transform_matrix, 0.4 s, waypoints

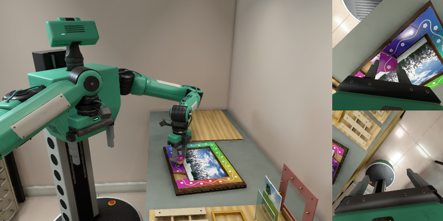R 448 -225 293, 0 -1 -100, 0 -100 1, 110. L 463 199 71, -1 0 -100, 13 99 0, 50. Base. Camera 981 -581 638, -57 75 -35, 80 60 -1
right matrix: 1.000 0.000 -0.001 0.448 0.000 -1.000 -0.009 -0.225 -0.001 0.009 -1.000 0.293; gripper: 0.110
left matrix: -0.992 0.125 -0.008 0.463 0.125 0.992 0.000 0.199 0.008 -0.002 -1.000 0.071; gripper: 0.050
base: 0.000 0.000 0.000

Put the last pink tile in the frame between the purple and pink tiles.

right matrix: 1.000 0.000 -0.001 0.448 0.000 -1.000 -0.007 -0.226 -0.001 0.007 -1.000 0.292
left matrix: -0.793 0.609 -0.004 0.503 0.609 0.793 0.002 0.144 0.004 -0.001 -1.000 0.063; gripper: 0.040
